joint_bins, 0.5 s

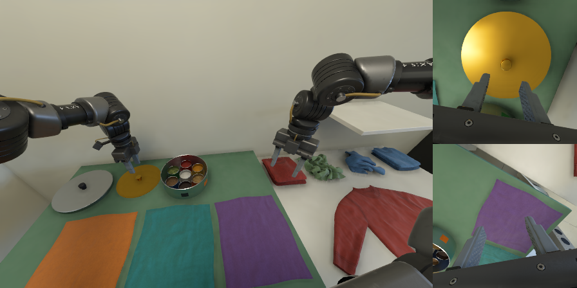R joints 137 51 -124 125 -72 34 36, 404 -322 1043, -10 14 -98, -82 -57 0, 61. L joints 108 11 -129 62 -67 32 40, 656 218 935, -1 0 -100, 98 -19 0, 47. Torso joints 687. Base. Head -14 37. Camera 134 -22 1397, 77 -20 -61, -25 -97 0

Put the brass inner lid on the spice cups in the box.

128 128 128 128 128 128 128 142 112 129 127 123 136 117 128 101 128 128 128 128 128 128
